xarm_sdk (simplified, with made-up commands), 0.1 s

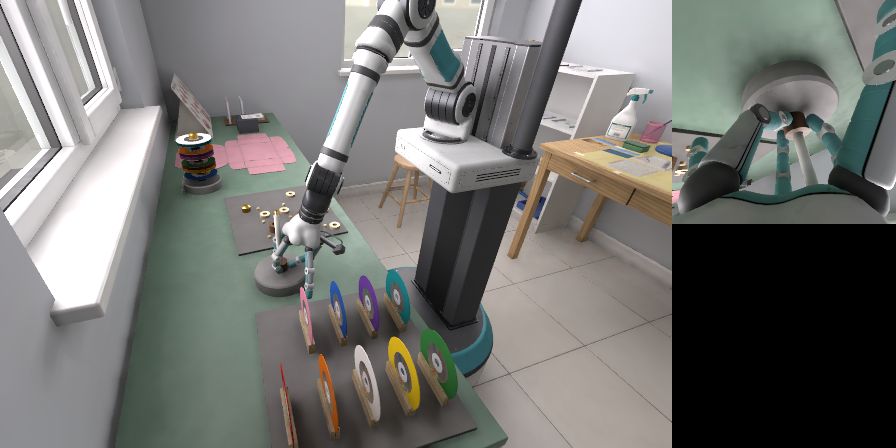R 594 190 45, 33 -8 -94, 92 -21 34, 37, tips 0 3 139, 111 -36 130, 23 30 147, -24 30 147, -110 -36 130. Base. Camera 720 864 606, -29 -79 -54, -94 33 2
arm.set_servo_cartesian([593.7, 189.9, 44.8, 160.3, 0.0, 76.9])
arm.set_gripper_position(197)
arm.move_thumb(0.0, 3.1, 139.3)
arm.move_index(111.5, -35.8, 129.6)
arm.move_middle(23.1, 29.6, 146.8)
arm.move_ring(-23.9, 30.2, 147.2)
arm.move_little(-110.0, -35.6, 130.3)
base.move(0.0, 0.0, 0.0)

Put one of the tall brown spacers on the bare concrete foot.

arm.set_servo_cartesian([593.9, 189.8, 45.1, 160.3, 0.0, 76.9])
arm.set_gripper_position(217)
arm.move_thumb(0.0, 3.2, 139.2)
arm.move_index(112.0, -36.5, 129.4)
arm.move_middle(24.5, 33.0, 146.3)
arm.move_ring(-25.4, 33.1, 146.6)
arm.move_little(-111.6, -36.1, 128.8)
base.move(0.0, 0.2, 0.0)
